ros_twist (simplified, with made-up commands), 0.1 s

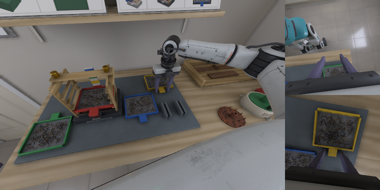R 485 -275 30, -1 -1 -100, -15 -99 1, 62. L 279 339 170, -24 3 -97, 14 99 0, 62. Base. Camera 143 -26 452, 61 -22 -76, -33 -94 0

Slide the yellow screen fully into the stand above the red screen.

right_twist: {linear: {x: 0.005, y: 0.003, z: -0.012}, angular: {x: 0.00, y: 0.00, z: 0.00}}
right_gripper: {position: 0.022}
left_twist: {linear: {x: 0.000, y: 0.000, z: 0.000}, angular: {x: 0.00, y: 0.00, z: 0.00}}
left_gripper: {position: 0.062}
cmd_vel: {linear: {x: 0.000, y: 0.000}, angular: {z: 0.00}}
